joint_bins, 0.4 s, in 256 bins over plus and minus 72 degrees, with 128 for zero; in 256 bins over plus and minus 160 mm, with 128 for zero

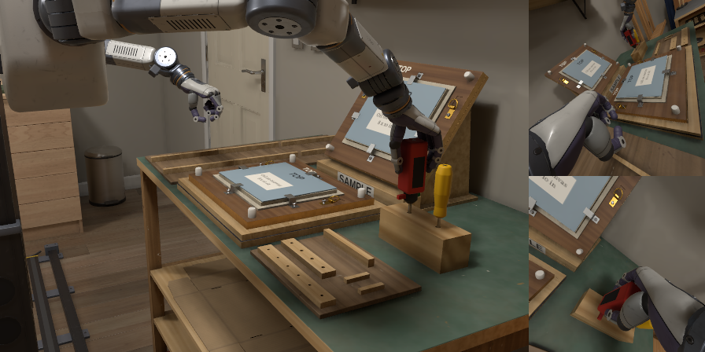R joints 97 50 -122 82 69 -36 50, 669 -341 170, 0 0 -100, 100 -3 0, 35, tips 17 23 124, 20 74 125, 4 73 125, -12 72 121, -27 68 110. L joints 17 73 -35 112 100 -36 -36, 469 270 161, 9 -24 -97, -63 74 -24, 5, tips 17 -33 106, 18 -61 108, 6 -43 74, -9 -40 65, -22 -39 59. Torso joints 821. Base. Camera -81 -1177 493, 43 85 -30, 89 -45 0

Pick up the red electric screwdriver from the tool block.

137 131 131 132 136 119 121 55 128 128 128 128 128 128 128 128 128 128 128 128 128 128 128 128 128 128 128 128 128 128 12 128 128 128 128 128 128 128 128 128 128 128 128 128 128 128 128 128 128 128
